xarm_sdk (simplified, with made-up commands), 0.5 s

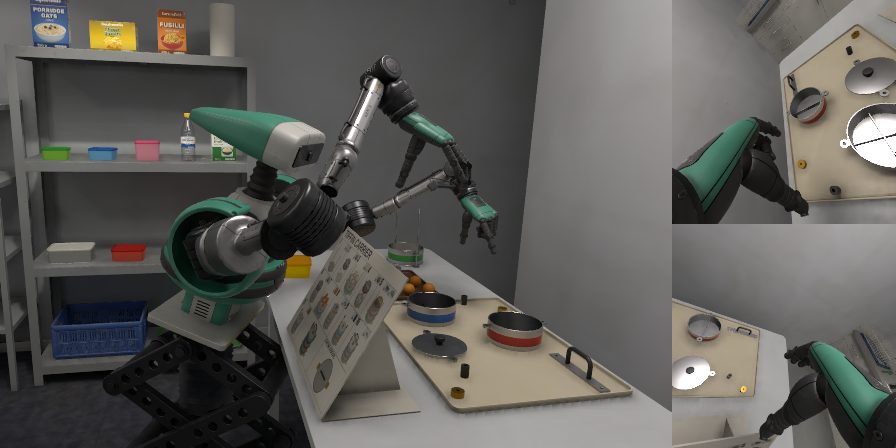R 495 -136 1169, 0 0 -100, 100 0 0, 96, tips 15 -12 123, 21 106 124, 4 106 125, -13 107 122, -28 104 102. L 622 341 942, 8 7 -99, -67 75 0, 72, tips 15 12 123, 15 -105 123, 7 -43 74, -10 -40 66, -21 -39 59. Base. Camera 516 -1195 1312, -18 96 -21, 98 20 3
right.set_servo_cartesian([494.6, -136.3, 1168.7, 179.9, 0.1, 89.9])
right.set_gripper_position(850)
right.move_thumb(15.0, -12.0, 123.1)
right.move_index(21.1, 105.6, 124.2)
right.move_middle(4.0, 106.3, 125.3)
right.move_ring(-12.5, 106.7, 121.6)
right.move_little(-28.1, 104.4, 102.2)
left.set_servo_cartesian([622.5, 340.7, 941.7, 179.9, 6.1, -138.3])
left.set_gripper_position(634)
left.move_thumb(14.9, 12.1, 123.0)
left.move_index(14.7, -105.4, 123.4)
left.move_middle(6.7, -43.5, 73.8)
left.move_ring(-9.5, -40.4, 66.3)
left.move_little(-20.9, -39.2, 59.5)
base.move(0.0, 0.0, 0.0)

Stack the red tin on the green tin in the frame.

right.set_servo_cartesian([494.5, -136.3, 1168.7, 179.9, 0.0, 89.9])
left.set_servo_cartesian([677.9, 219.9, 900.7, 180.3, 0.2, -155.1])
left.set_gripper_position(632)
left.move_thumb(15.0, 12.4, 122.6)
left.move_middle(6.7, -43.5, 73.6)
left.move_ring(-9.6, -40.1, 65.8)
left.move_little(-20.7, -39.1, 59.4)
base.move(0.0, -0.1, 0.0)
